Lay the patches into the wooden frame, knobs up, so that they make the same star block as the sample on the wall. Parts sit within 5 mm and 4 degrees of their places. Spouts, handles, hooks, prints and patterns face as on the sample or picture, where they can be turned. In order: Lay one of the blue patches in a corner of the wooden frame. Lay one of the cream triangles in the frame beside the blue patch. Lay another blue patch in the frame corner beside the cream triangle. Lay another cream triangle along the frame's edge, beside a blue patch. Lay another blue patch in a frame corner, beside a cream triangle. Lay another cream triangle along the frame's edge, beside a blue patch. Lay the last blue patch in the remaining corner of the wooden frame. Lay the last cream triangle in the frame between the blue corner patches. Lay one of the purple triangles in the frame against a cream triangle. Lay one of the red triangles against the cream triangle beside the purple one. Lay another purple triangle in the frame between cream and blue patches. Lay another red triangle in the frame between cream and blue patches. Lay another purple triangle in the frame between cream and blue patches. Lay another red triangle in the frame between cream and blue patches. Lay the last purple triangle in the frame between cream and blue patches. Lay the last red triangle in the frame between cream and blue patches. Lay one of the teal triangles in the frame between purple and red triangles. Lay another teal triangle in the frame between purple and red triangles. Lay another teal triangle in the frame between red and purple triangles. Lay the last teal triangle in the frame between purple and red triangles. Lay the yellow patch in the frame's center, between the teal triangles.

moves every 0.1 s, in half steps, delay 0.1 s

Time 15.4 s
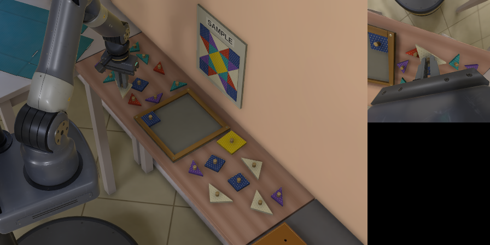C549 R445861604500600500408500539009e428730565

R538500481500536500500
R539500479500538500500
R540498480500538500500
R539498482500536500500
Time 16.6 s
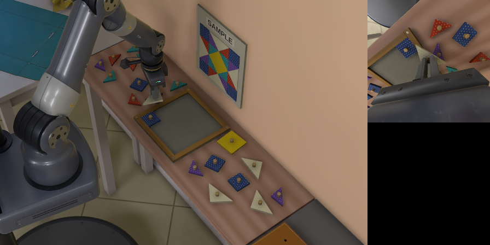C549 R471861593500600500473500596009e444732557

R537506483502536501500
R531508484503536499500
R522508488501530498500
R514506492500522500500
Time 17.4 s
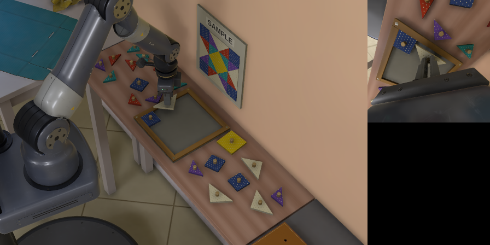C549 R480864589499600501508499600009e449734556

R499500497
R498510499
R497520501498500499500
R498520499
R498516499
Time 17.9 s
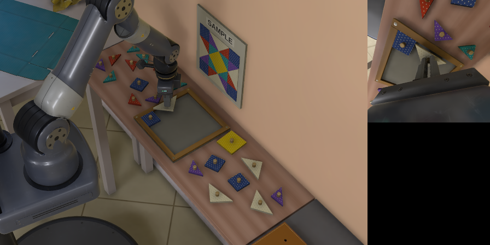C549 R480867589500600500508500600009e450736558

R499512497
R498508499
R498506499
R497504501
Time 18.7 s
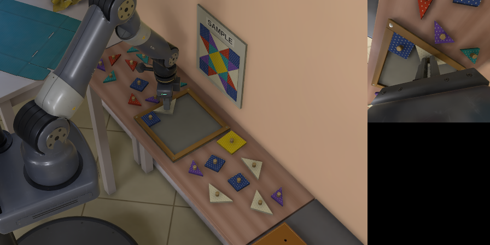C549 R480870590500600500508500600009e451738559

hold
hold
hold
R498496499
R498484499
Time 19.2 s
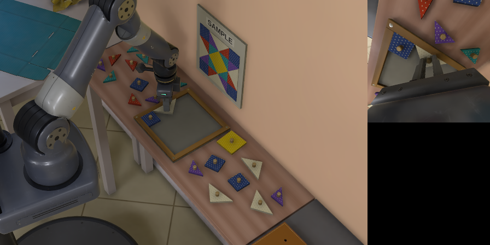C549 R480870590500600499508501600019e451738559

R500470496
R511466483500490500500
R522472469500480500505
R535480451500472500500
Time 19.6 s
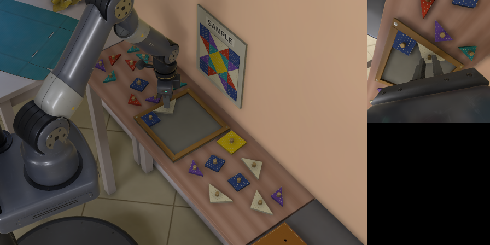C549 R480865588500600499505501600019e450735556

R546486437500466500500
R553490427500464500500
R557494420500464500500
R559498417498462499500
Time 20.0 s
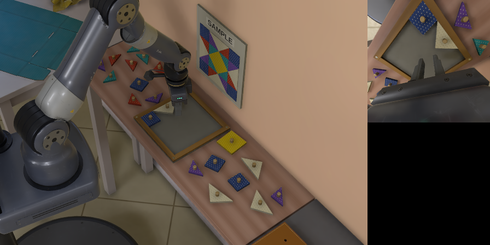C549 R490862576500600500481500598024e454732548

R560500419498462499500
R560500419498462499500
R559498421498464499500
R560498419498464499500
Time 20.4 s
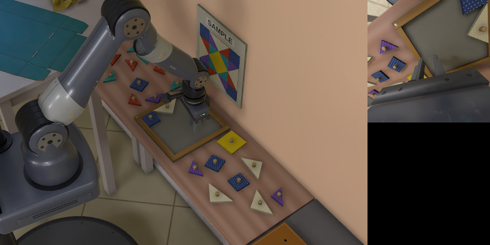C549 R503862558500600500454500589024e462733537

R558498418500462500500
R557500420500462500500
R557502420498462499500
R557502420498462499500
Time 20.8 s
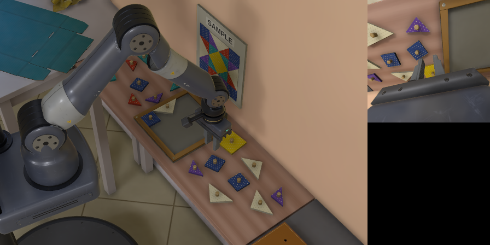C549 R516862541499600500431499572024e468735527

R559504421498464499500
R553506427500464500500
R544508438500464500500
R533506455498468499500
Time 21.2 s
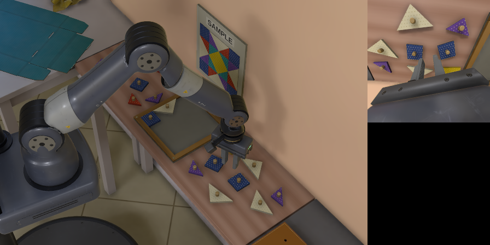C549 R528863524499600500414499550024e475740517

R520506472498476499500
R510502485
R501500494501496498500
hold
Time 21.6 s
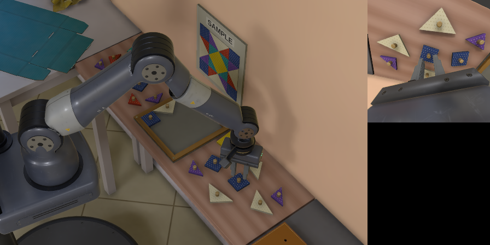C549 R534865517500600500406500534024e478743513

hold
hold
hold
R496500502
hold
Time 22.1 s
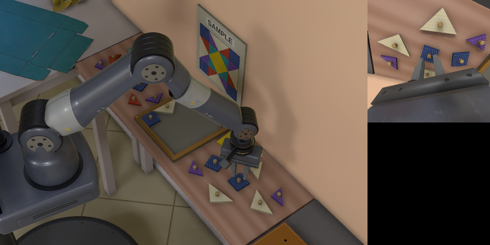C549 R534865517500600500406500533024e477743513

R497498501
hold
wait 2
R498514499
R498528499
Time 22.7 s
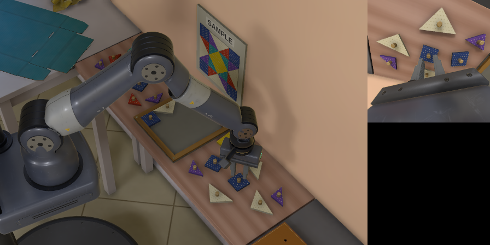C549 R534865517500600500406500533024e477743513

R500530500
R500524500500500500476
R497514501
R498504499
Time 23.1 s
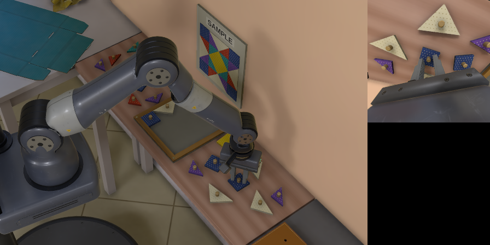C549 R534871517500600500406500533024e480747513

hold
hold
hold
hold
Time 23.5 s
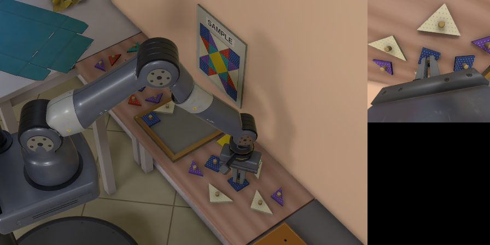C549 R534871517500600500406500533008e480747513

hold
R498482499
R498464503498502499500
R492456514498510499500
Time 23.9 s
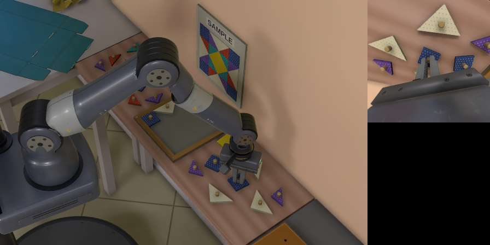C549 R534869517500600500406500534009e479745513

R485464528500520500500
R477472545502530501500
R469482561502536501500
R463490571500538500500
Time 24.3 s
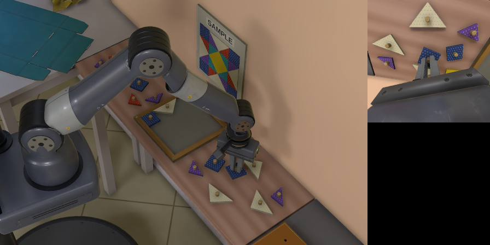C549 R531862523500600500412500547009e475740516

R461494577500538500500
R463496578503538499500
R461498577503538499500
R461498577502538501500
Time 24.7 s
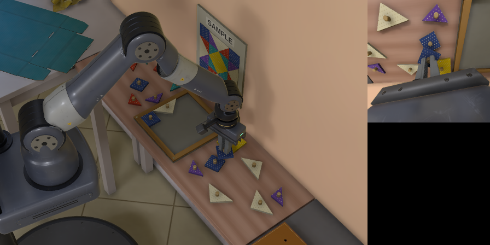C549 R523861540500600500429500570009e471737526

R461500577502538501500
R461500577500538500500
R461498577501540498500
R461498577503540499500
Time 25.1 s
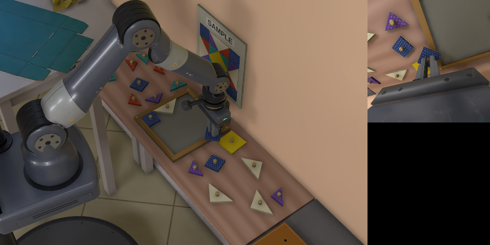C549 R515861557500600500452500588009e466736536

R461498577502538501500
R461500577502538501500
R462500576502538501500
R460502576502538501500
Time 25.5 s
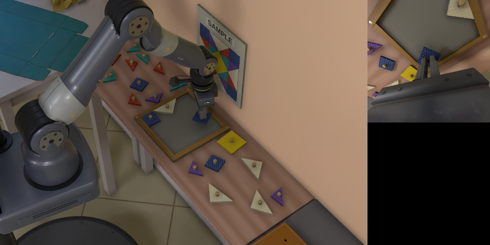C549 R507861574500600500480500598009e462737545

R461504575503540499500
R465506568501540498500
R469508561500538500500
R478506543502532501500
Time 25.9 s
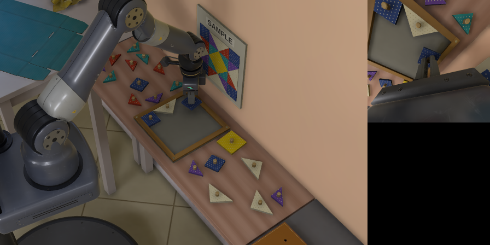C549 R498862591500600500509500600009e457739554

R486506527502524501500
R493502512502512501500
R497500501501504498500
hold
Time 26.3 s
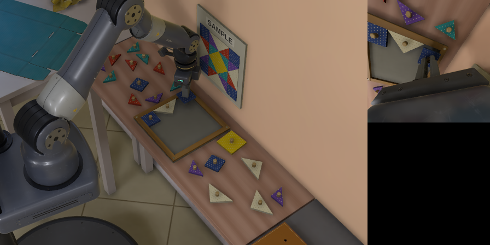C549 R495864598500600500527500596009e456741559

R499498497500500500500
hold
hold
hold
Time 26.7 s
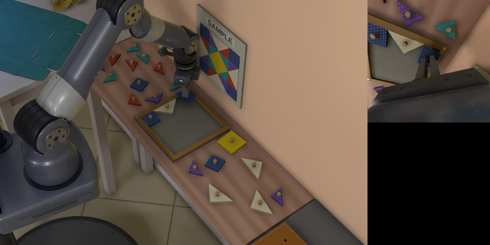C549 R495864598500600500528500596009e456741559

hold
R499498497
R500498496
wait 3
R499508497500496500500
R499518497500492500500
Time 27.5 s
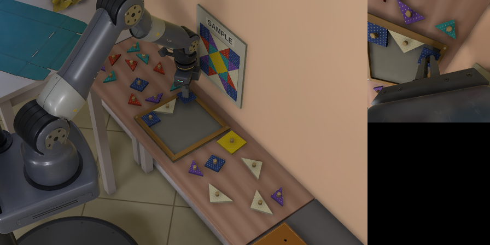C549 R495864597500600500527500596009e456742559

R500520500500494500500
R500516500
R499512497
R499508497
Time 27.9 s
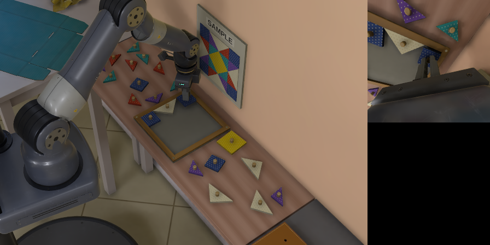C549 R495869598500600500524500597009e457744560

R499506502
R497504508
hold
hold
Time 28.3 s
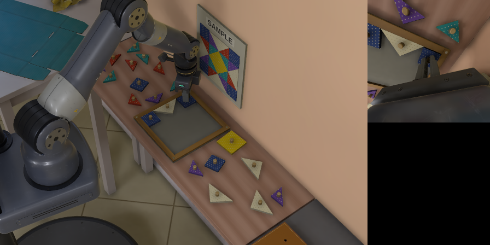C549 R495870598500600500524500597009e458745561

hold
R499500497500500500510
hold
hold
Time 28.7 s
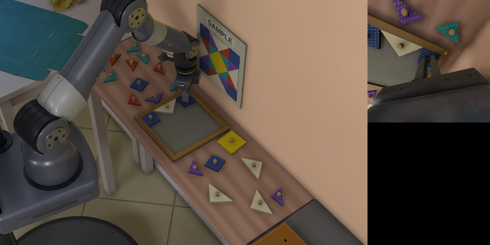C549 R495870599500600500524500597016e458746561

hold
R498490499
R498474499
R502466489500498500500
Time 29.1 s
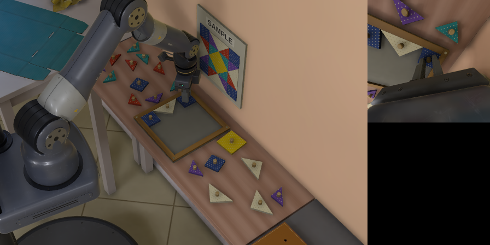C549 R495869599500600500524500597019e457745561

R506468471500494500500
R511474448500490500505
R518482426500488500500
R520490411500488500500
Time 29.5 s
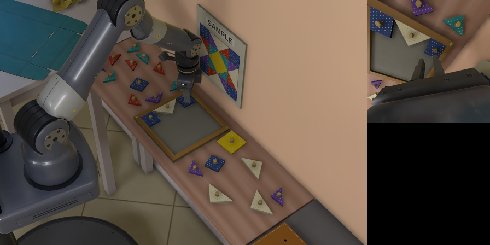C549 R498862588500600500517500599024e457738553

R522494401500488500500
R524496397500488500500
R524498397500486500500
R524498397498486499500
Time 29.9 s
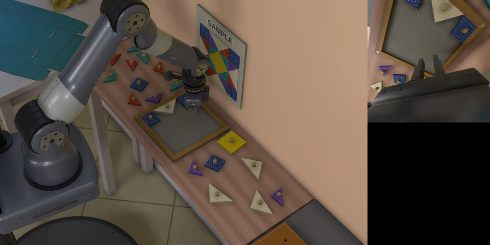C549 R503862567500600501507499600024e461734541

R523500394498488499500
R522500396500488500500
R524498397500486500500
R524498397498486499500
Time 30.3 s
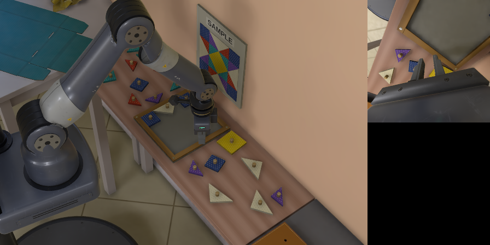C549 R507862547500600501499499600024e464732532

R522500396497488501500
R522502396497488501500
R524504397498488499500
R522506403500486500500
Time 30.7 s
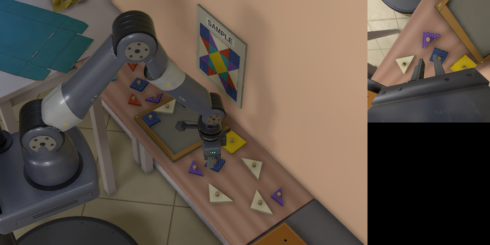C549 R513862521500600500488500599024e468732516

R519508413500486500500
R516508430498488499500
R510508450498490499500
R505506473
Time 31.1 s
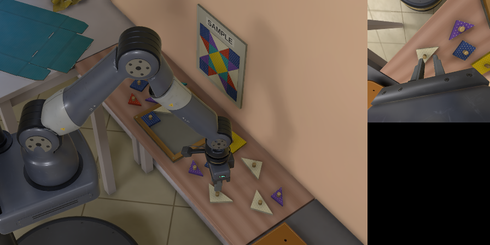C549 R517864506500600500478499598024e471735507

R502502489
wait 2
R499498502
hold
R499498502
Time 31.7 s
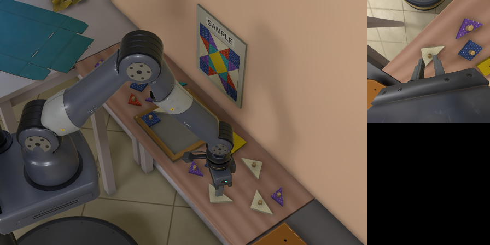C549 R517865505500600500478500598024e471735506

R498498503
hold
hold
hold
R500514500
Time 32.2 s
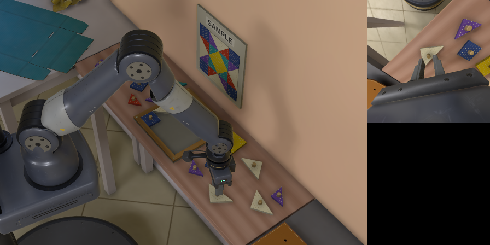C549 R517865505500600500478500598024e471735506

R500528500
R499530502
R497526501500498500476
R498514499
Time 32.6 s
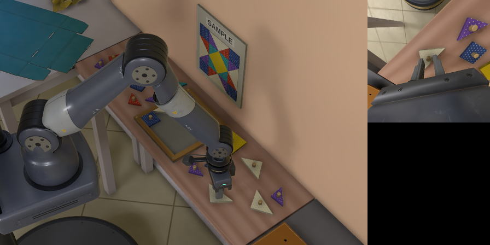C549 R517871505500600500477500597019e475739506

R498506499500500500500
hold
hold
R498482499
R498464503
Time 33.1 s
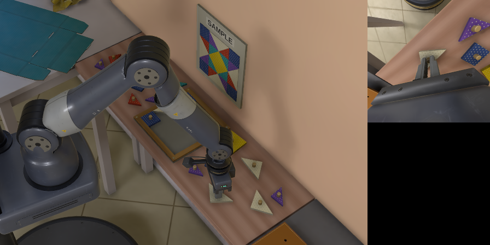C549 R517871505500600500477500597009e475740506

R497458517500502500500
R494464536500504500500
R490472557500504500500
R487482577500506500500
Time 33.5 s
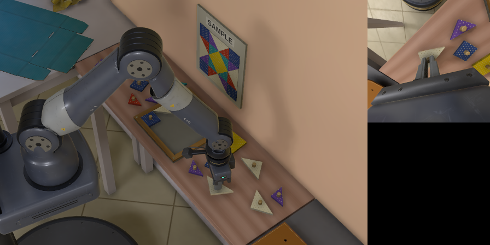C549 R517863511500600500479500598009e469733511

R486490590500506500500
R486494598502506501500
R485498599503506499500
R485500599501506498500
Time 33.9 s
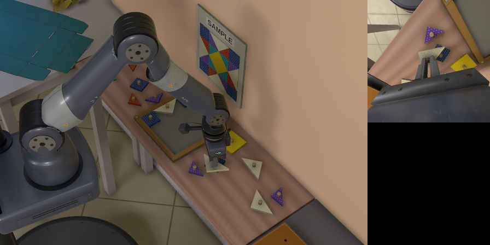C549 R514861528500600500483500599009e468733520

R486498598500506500500
R486498598502506501500
R485500599503506499500
R485500596503506499500
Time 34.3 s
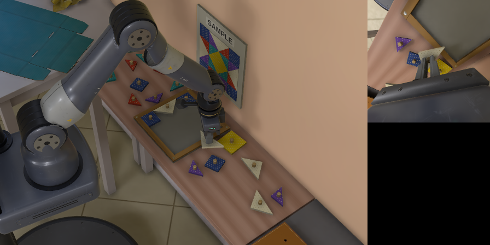C549 R512861550500600499488501599009e465734532

R485502596502506501500
R486504598502506501500
R487506589500506500500
R489506575500506500500
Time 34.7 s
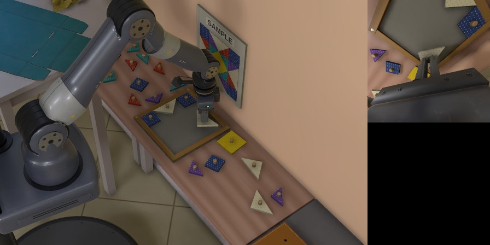C549 R509862572500600500492500600009e463738544

R491508553503504499500
R493506534503504499500
R497502517
hold
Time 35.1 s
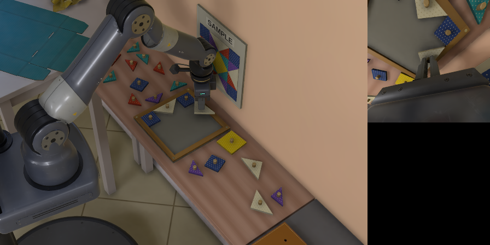C549 R507864585500600500496500600009e462742551

R499498497
hold
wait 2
R500498496
R499498494
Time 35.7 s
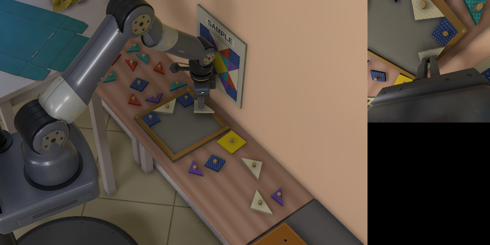C549 R507864586500600500497500600009e462742552

hold
hold
hold
R499508497500514500500
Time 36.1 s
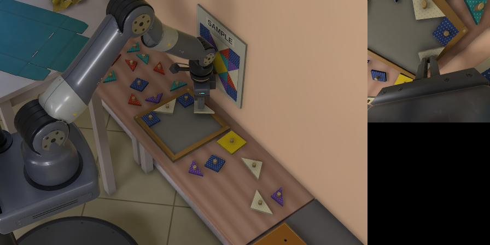C549 R507864585500600500497500600009e462742551

R499518497498526499500
R501520498498518499500
R500516500
R498512499
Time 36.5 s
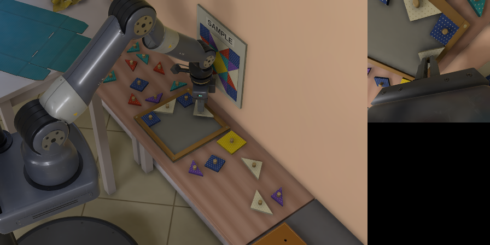C549 R507868585500600499509501600009e463744552

R498508499
R500506500
R502504501
hold
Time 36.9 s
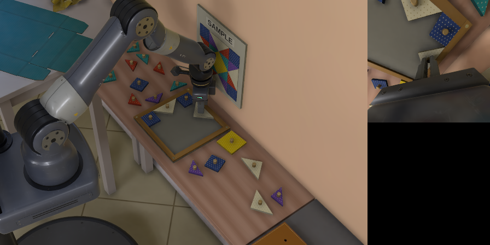C549 R507870585500600499509501600009e464745553

hold
R499500497500500500510
hold
hold
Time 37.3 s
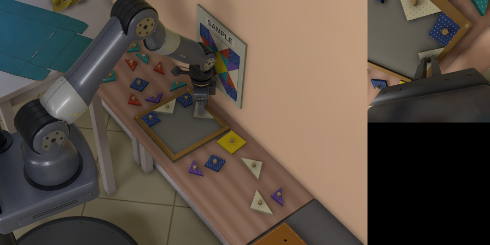C549 R507870585500600499509501600019e464746553

hold
R498496499
R498482499
R497470501500502500500
R484468507502508501500
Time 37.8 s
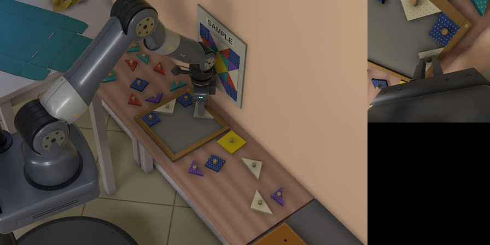C549 R507868586500600499509501600019e463744553

R468470518502512501505
R445478532500518500500
R429486543500522500500
R418492548500524500500
